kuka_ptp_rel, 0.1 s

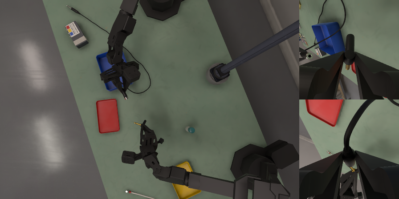R joints 36 9 103 40 33 -93, 430 -115 156, 29 65 -71, -91 -3 -40, 14. L joints 33 26 88 59 54 -21, 431 56 127, -6 -79 -61, 36 56 -75, 12. Camera 379 31 932, -3 -8 -100, -89 46 -1

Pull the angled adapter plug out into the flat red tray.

R: PTP_REL {A1 -1.90, A2 -0.43, A3 0.63, A4 -1.60, A5 2.29, A6 4.20}
R: GRIP(9.1)
L: PTP_REL {A1 1.04, A2 1.72, A3 -3.14, A4 -3.65, A5 -2.78, A6 9.13}
L: GRIP(6.8)
